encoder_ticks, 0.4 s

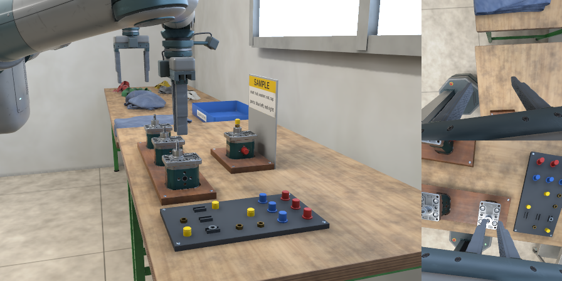R joints 106 45 -99 124 100 -85 -103, 493 -198 162, 0 1 -100, 0 -100 -1, 26. L joints 105 81 -88 116 -80 105 -48, 449 493 213, 0 1 -100, 99 10 0, 95. Torso joints 722. Base. Camera 310 -1114 368, 26 93 -25, 96 -27 -1
3253,2566,921,3459,3190,1077,876,26,3248,2969,1048,3371,1134,3239,1507,95,722,0,0,2048

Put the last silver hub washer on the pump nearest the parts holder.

3246,2742,896,3443,3153,1050,688,26,3248,2968,1047,3371,1133,3238,1507,95,722,0,0,2048
